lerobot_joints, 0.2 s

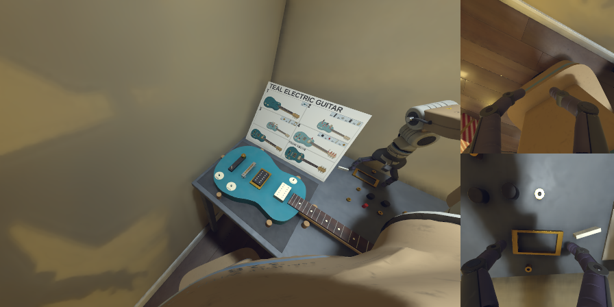R joints 81 78 -113 46 -63 21 41, 233 -712 785, 0 0 -100, 92 39 0, 103, tips 0 -60 146, 0 59 147. L joints 16 28 -120 52 0 -21 -97, 50 330 431, 0 0 -100, 84 -54 0, 40, tips 0 28 146, 0 -28 147. Torso joints 478. Base. Head -20 49. Camera 94 -29 1344, 62 -23 -75, -34 -94 0
{"right_j1.pos": 80.5, "right_j2.pos": 77.6, "right_j3.pos": -112.8, "right_j4.pos": 46.1, "right_j5.pos": -62.9, "right_j6.pos": 20.6, "right_j7.pos": 41.0, "right_grip.pos": 81, "right_thumb_x.pos": 0.0, "right_thumb_y.pos": -60.1, "right_thumb_z.pos": 146.2, "right_index_x.pos": 0.0, "right_index_y.pos": 59.2, "right_index_z.pos": 146.8, "left_j1.pos": 16.3, "left_j2.pos": 27.7, "left_j3.pos": -120.0, "left_j4.pos": 52.2, "left_j5.pos": 0.5, "left_j6.pos": -21.0, "left_j7.pos": -96.7, "left_grip.pos": 32, "left_thumb_x.pos": 0.0, "left_thumb_y.pos": 28.4, "left_thumb_z.pos": 146.0, "left_index_x.pos": 0.0, "left_index_y.pos": -27.9, "left_index_z.pos": 146.5, "t1.pos": 477.5, "forward.pos": 0.0, "left.pos": 0.0, "turn_left.pos": 0.0, "pan.pos": -20.1, "tilt.pos": 48.6}

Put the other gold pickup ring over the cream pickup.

{"right_j1.pos": 77.5, "right_j2.pos": 76.5, "right_j3.pos": -112.8, "right_j4.pos": 45.1, "right_j5.pos": -60.0, "right_j6.pos": 22.2, "right_j7.pos": 42.3, "right_grip.pos": 82, "right_thumb_x.pos": 0.0, "right_thumb_y.pos": -60.3, "right_thumb_z.pos": 146.1, "right_index_x.pos": 0.0, "right_index_y.pos": 58.7, "right_index_z.pos": 146.7, "left_j1.pos": 16.3, "left_j2.pos": 27.7, "left_j3.pos": -120.0, "left_j4.pos": 52.2, "left_j5.pos": 0.5, "left_j6.pos": -21.0, "left_j7.pos": -96.7, "left_grip.pos": 32, "left_thumb_x.pos": 0.0, "left_thumb_y.pos": 28.4, "left_thumb_z.pos": 146.0, "left_index_x.pos": 0.0, "left_index_y.pos": -28.3, "left_index_z.pos": 146.3, "t1.pos": 477.5, "forward.pos": 0.0, "left.pos": 0.0, "turn_left.pos": 0.0, "pan.pos": -20.1, "tilt.pos": 48.6}
